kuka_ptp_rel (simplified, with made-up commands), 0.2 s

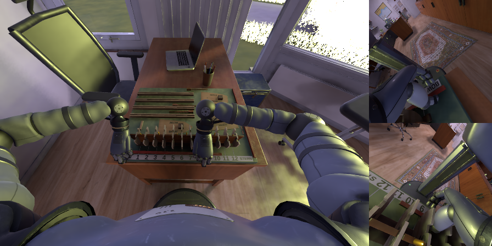R joints 65 31 -85 109 103 -96 -99, 326 -88 35, 0 0 -100, -100 4 0, 35, tips 15 18 125, 24 69 125, 6 67 126, -10 40 66, -21 39 60. L joints 71 57 -91 112 103 -100 -125, 338 266 35, 0 0 -100, 100 -4 0, 32, tips 15 -22 124, 24 -69 125, 6 -68 125, -10 -40 66, -21 -39 59. Torso joints 606. Base. Head 0 54. Camera 133 1 568, 58 0 -82, 0 -100 0

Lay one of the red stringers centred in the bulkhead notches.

R: PTP_REL {A1 0.00, A2 -0.01, A3 0.01, A4 -0.08, A5 0.01, A6 -0.02, A7 -0.07}
R: GRIP(25.3)
R: SET_thumb({thumb_x -0.3, thumb_y 2.0, thumb_z 0.2})
R: SET_index({index_x 0.0, index_y -3.2, index_z 0.0})
R: SET_middle({middle_x 0.0, middle_y 1.5, middle_z 0.1})
L: PTP_REL {A1 0.00, A2 -0.05, A3 0.00, A4 -0.09, A5 0.01, A6 -0.02, A7 -0.03}
L: GRIP(23.0)
L: SET_thumb({thumb_x 0.1, thumb_y -3.3, thumb_z 0.0})
L: SET_index({index_x 0.0, index_y 3.2, index_z 0.0})
L: SET_middle({middle_x -0.1, middle_y 3.2, middle_z 0.0})
